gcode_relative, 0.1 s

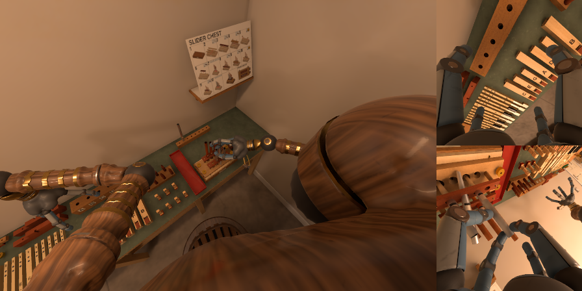R 500 -216 1002, 48 77 -43, 20 38 90, 100, tips 0 -60 179, 15 -2 180, 0 60 179, -16 -2 180. L 536 541 980, 0 0 -100, 0 -100 0, 195, tips 0 110 179, 110 0 179, 0 -110 179, -110 0 179. Base. Head -25 56. Camera 100 -32 1715, 50 -24 -83, -42 -91 0

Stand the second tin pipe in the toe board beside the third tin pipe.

T1 G91 G1 X0.1 Y0.9 Z-0.6 A0.0 B0.0 C0.0 S100.0
